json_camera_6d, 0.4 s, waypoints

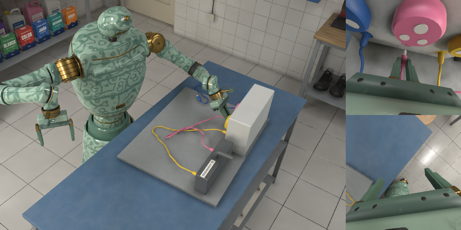R -468 101 1488, 2 87 50, -96 16 -23, 110. L 284 11 1890, 48 83 29, -51 53 -68, 14. Base. Camera 2057, 4 -75 -65
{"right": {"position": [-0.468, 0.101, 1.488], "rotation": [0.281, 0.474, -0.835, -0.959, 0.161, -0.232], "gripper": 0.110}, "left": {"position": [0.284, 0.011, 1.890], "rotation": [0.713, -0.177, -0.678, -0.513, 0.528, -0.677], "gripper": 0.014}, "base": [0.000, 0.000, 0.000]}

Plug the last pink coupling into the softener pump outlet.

{"right": {"position": [-0.468, 0.101, 1.488], "rotation": [0.287, 0.476, -0.831, -0.958, 0.163, -0.238], "gripper": 0.110}, "left": {"position": [0.293, 0.012, 1.883], "rotation": [0.713, -0.176, -0.679, -0.514, 0.527, -0.677], "gripper": 0.000}, "base": [0.000, 0.000, 0.000]}
